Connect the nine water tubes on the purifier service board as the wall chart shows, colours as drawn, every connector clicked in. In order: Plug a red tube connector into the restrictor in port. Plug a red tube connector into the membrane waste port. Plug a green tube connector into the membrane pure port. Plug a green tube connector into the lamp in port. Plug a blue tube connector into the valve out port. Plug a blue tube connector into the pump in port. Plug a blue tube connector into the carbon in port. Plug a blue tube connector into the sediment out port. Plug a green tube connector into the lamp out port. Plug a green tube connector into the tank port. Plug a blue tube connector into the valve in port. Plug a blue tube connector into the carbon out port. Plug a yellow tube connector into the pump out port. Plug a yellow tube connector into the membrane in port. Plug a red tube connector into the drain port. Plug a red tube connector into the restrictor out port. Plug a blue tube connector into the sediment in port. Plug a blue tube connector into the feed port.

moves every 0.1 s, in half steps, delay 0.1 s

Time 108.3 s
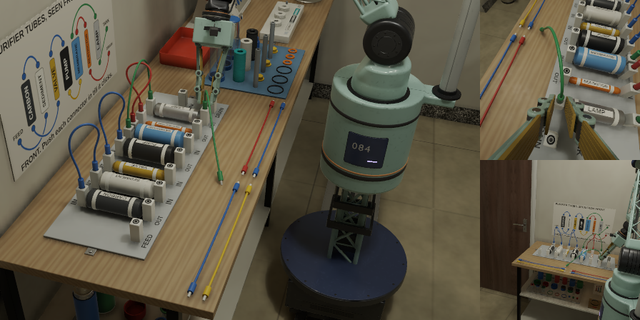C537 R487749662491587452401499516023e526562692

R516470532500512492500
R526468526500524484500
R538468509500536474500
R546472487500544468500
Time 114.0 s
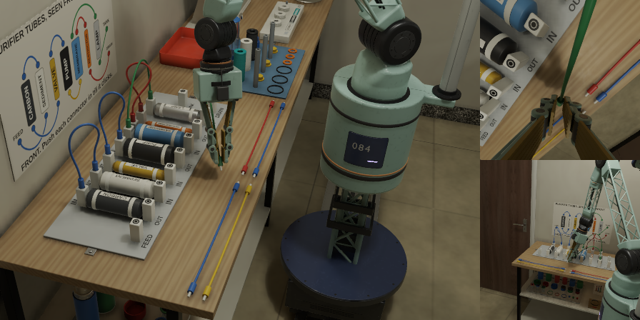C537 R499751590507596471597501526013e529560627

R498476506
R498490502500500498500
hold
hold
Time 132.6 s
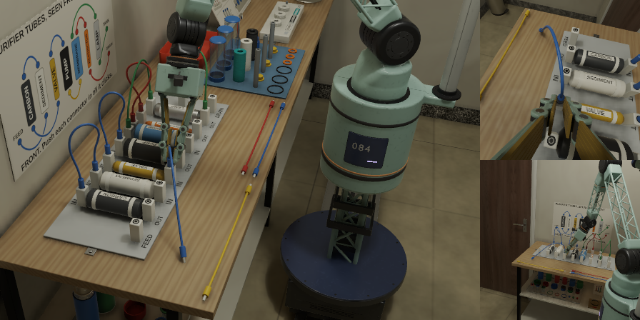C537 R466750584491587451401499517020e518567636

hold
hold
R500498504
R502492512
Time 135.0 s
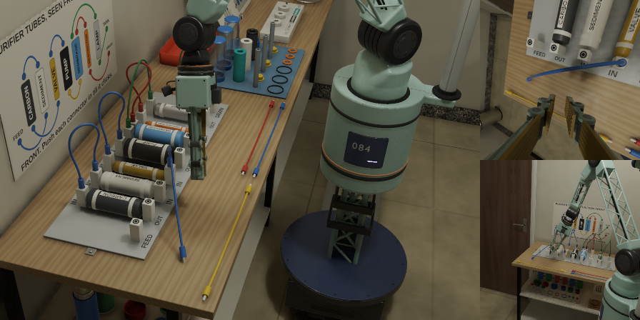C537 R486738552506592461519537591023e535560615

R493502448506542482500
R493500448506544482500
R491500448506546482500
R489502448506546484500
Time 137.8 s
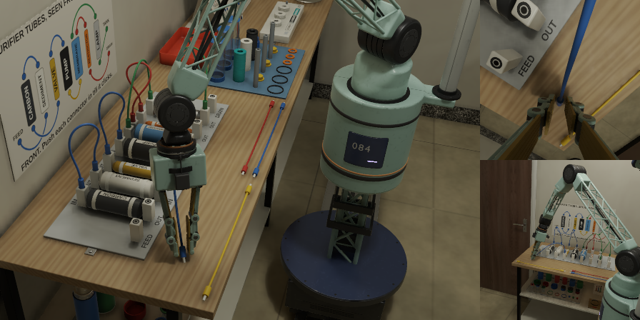C537 R478763510507596474597500525023e526587578

hold
R500500500500500500477
hold
hold
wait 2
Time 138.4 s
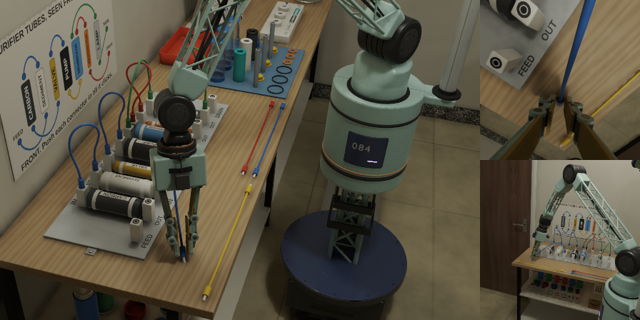C537 R478763510507596474597500525014e526587578

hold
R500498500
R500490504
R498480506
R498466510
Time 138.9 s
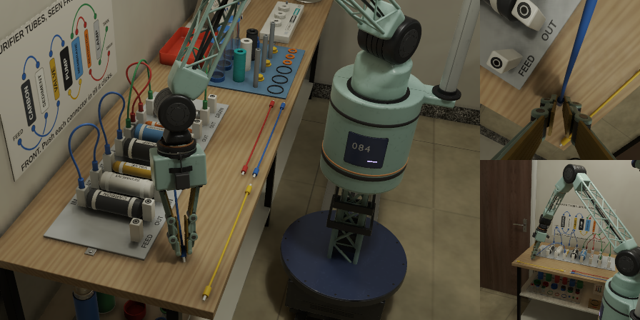C537 R478762510506596474597500525013e527587579

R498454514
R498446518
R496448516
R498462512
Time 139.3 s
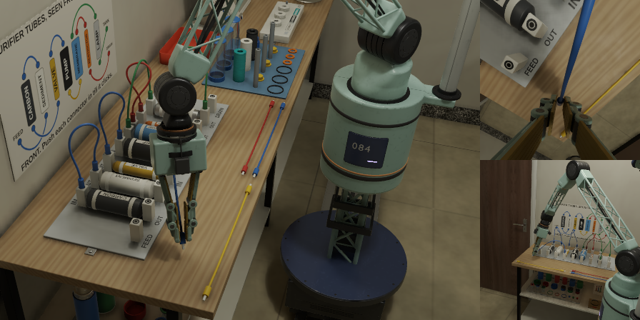C537 R478753513506596473597501524015e530580584

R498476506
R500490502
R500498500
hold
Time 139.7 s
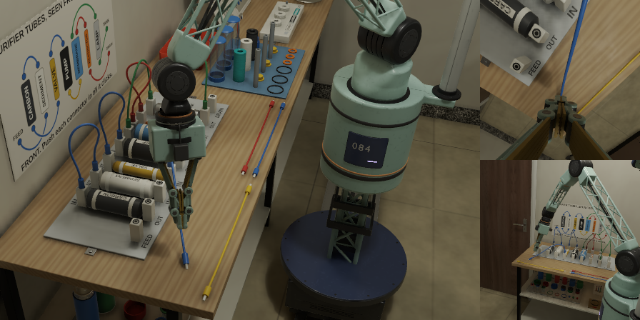C537 R477747515506596474597500525000e532577587

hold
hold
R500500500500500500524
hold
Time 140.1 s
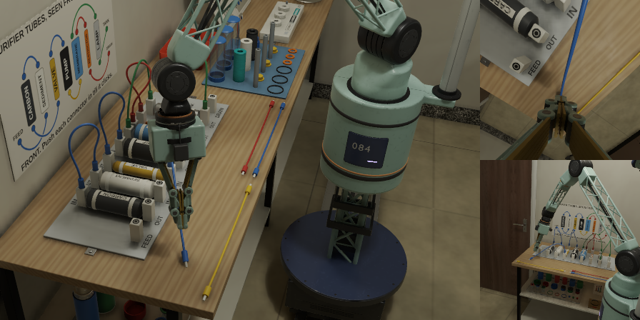C537 R477747515506596474597500525000e532577587

hold
hold
hold
hold
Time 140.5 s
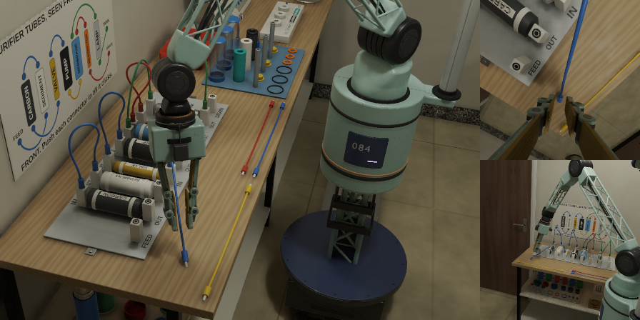C537 R477747515506596474597500525024e532577587

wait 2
R502514494496500498500
R504528488490502498500
R508546480484502496500
R510554476482502496500
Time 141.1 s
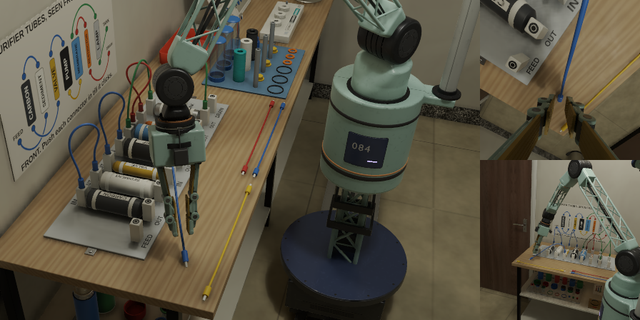C537 R478751513507595470597500524024e530578586

R506558476486502498500
R504550482492502498500
R502532488
R500518494
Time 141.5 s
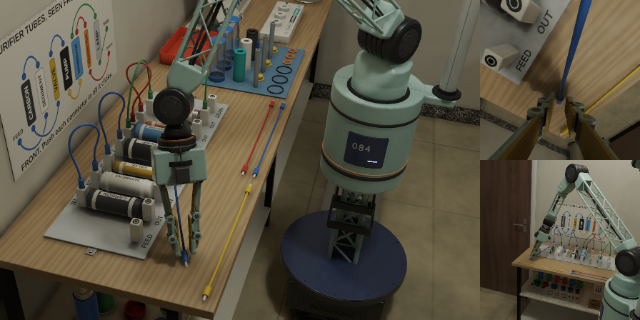C537 R480762508509592463597499523024e524586582

R500506496
hold
hold
hold
R500500500500500500476
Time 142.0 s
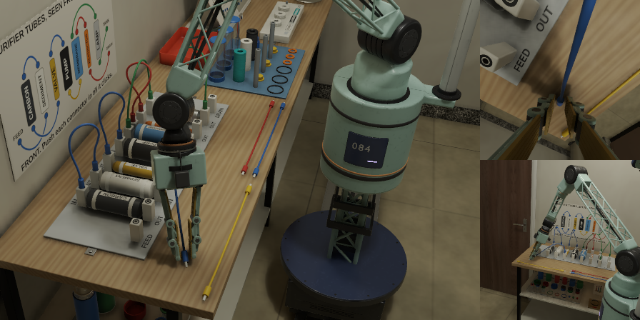C537 R480764508509592462597500523024e523588581

hold
hold
hold
hold
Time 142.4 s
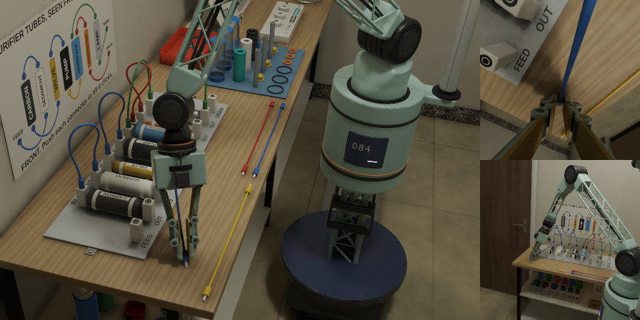C537 R480764507509592462597500523014e523588581

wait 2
R500492504
R500480506
R498464510
R496452514
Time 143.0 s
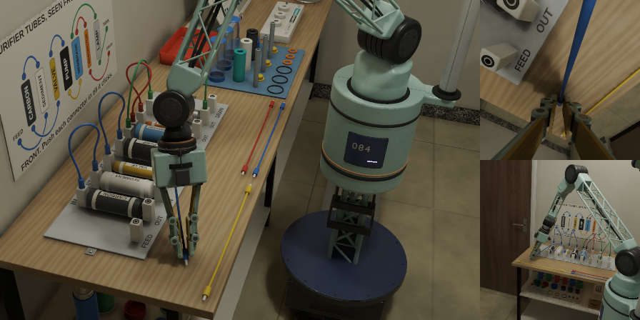C537 R480762508509592462597500523013e524587582

R498448518
R498448516
R498460512
R498476506
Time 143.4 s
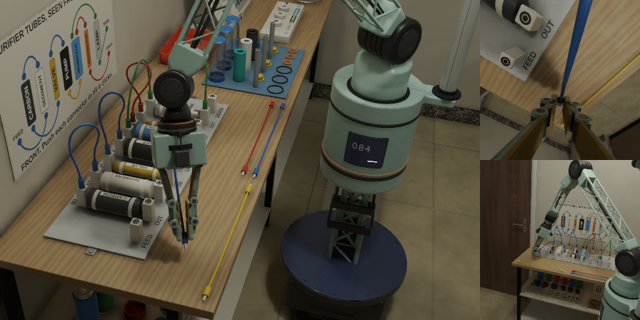C537 R479751512508592462597500522013e528579588

R498490502
hold
R500500500
hold
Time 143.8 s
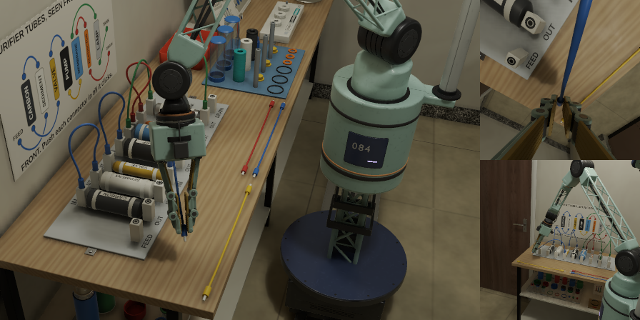C537 R479747512509592462597500523013e529577589

hold
hold
R496498506504498498500
R488494516508494496500
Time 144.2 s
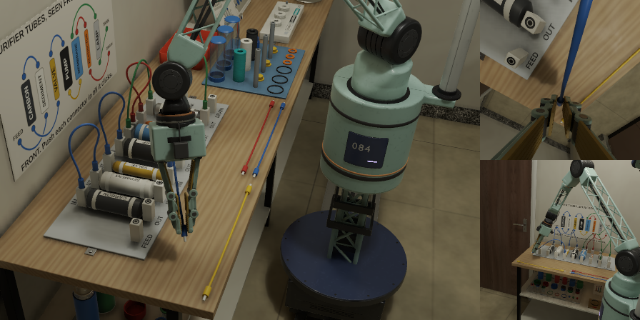C537 R479747513509592462597500523013e529577589

R476490528518488492500
R465486539528484490500
R457482543538486491500
R455478545546488495500
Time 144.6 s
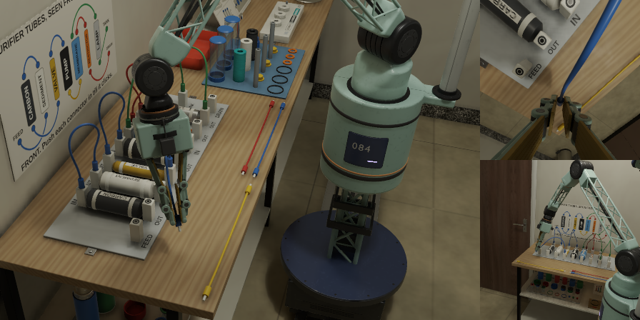C537 R473745519518596477595490531013e526580589

R455478545554490505500
R455480543560492515500
R459482541564496525500
R461490539563500535500
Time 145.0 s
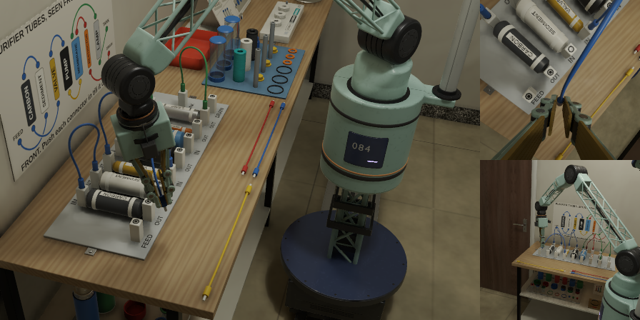C537 R463740529514598514593482531013e524588581

R469500536555500539500
R472510532547500539500
R480516522530500530500
R488516512516498516500
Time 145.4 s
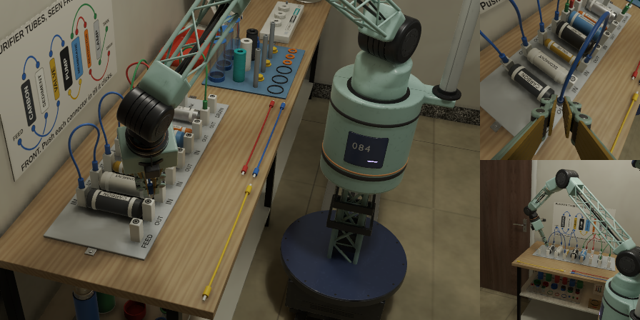C537 R457740536494589545597494525013e529595567

R496510508506498506500
hold
R500500500500500502500
hold
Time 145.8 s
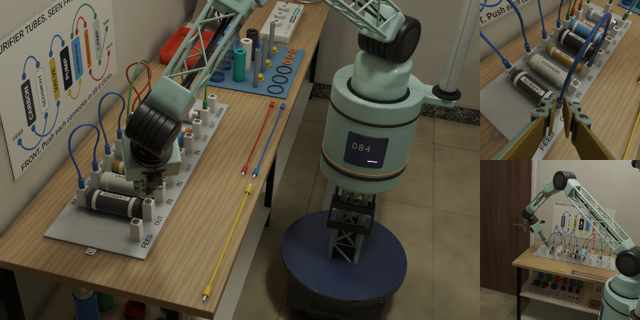C537 R455742538487585551597499525013e530598563

hold
R502508500502500500500
R502514500
R500516500
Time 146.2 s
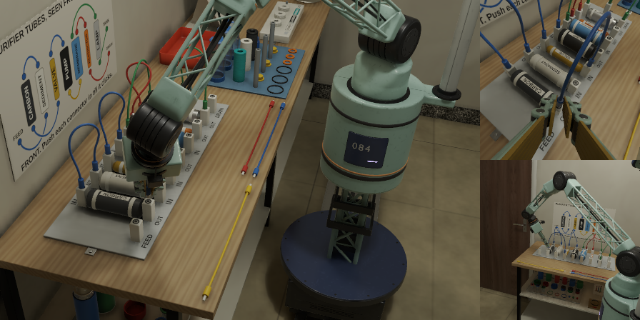C537 R455743538487585551597500525013e530598563

R500514500
R500514500
R500516500
R502518500
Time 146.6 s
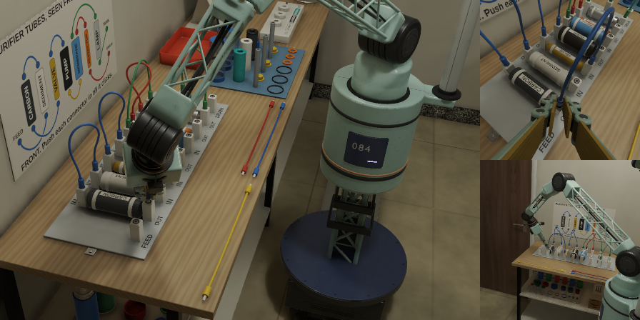C537 R455746538487585552597500525013e529601562

R502520500
R502522500
R500524502
hold
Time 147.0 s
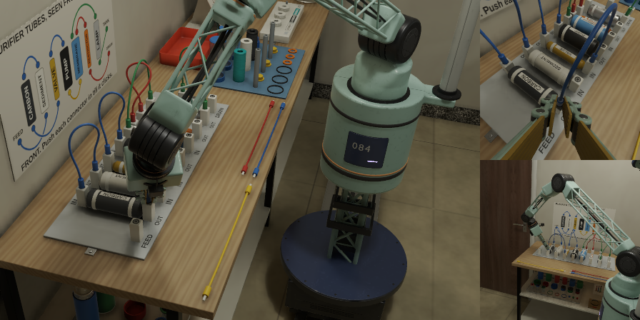C537 R455749538486584552597500525014e529602561

hold
R502506500
R502498500498500500500
R502496502
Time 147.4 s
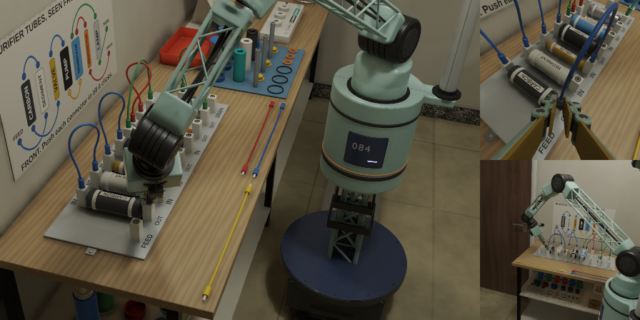C537 R455749538486584552597500525013e528603561

hold
R500496500
hold
R500496500502500500515
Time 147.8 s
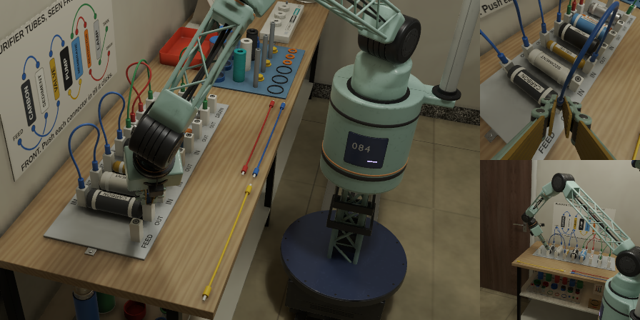C537 R455749538486585551597500525013e529602561

R502496500500500500510
hold
hold
hold
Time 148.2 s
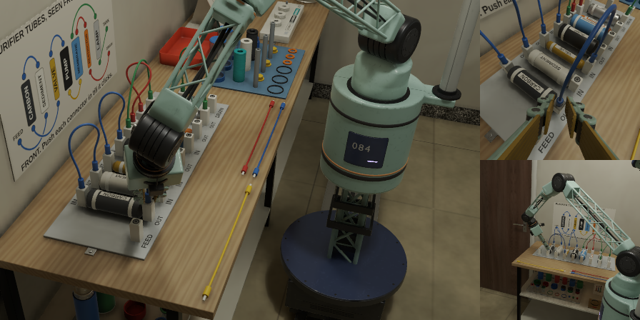C537 R456748538486585551597500525024e529601561

R502496492
R504488484
R512478474500494494500
R522470470500488486500
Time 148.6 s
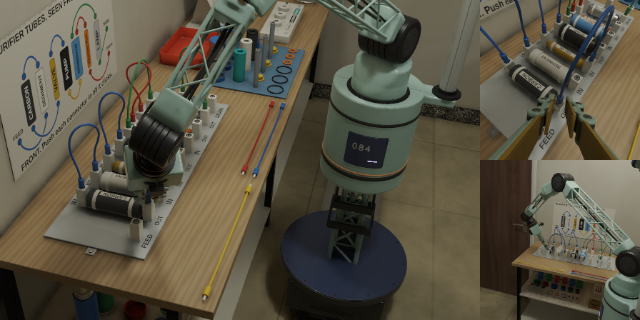C537 R456747536487585551597500526024e529602561

R536472481500476474500
R546482499499466462500
R552490519499460456500
R554496531499458452500
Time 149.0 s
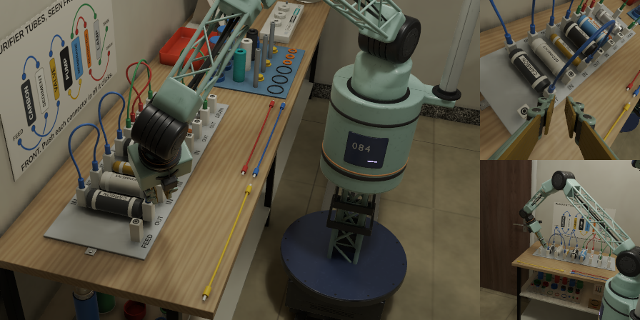C537 R465742533494587549587480545024e532598561

R555500539501458450500
R553502539501458448500
R555504537501458448500
R553504539501458450500
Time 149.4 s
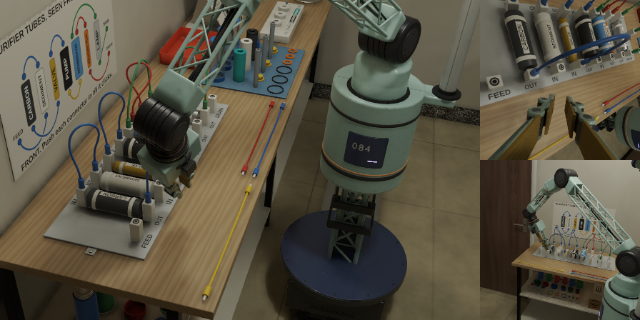C537 R477742541509586550555454570024e532594565

R553504539501458450500
R551504539501458448500
R551506537501458448500
R549508537501458450500
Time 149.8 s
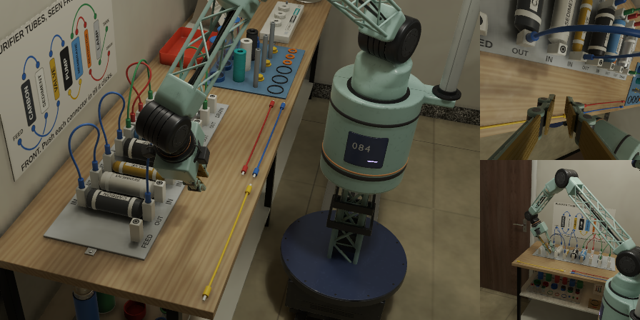C537 R488743549521581555509442581024e531595566

R549506537503458450500
R549508537503456450500
R549510535503456450500
R549510535501458452500
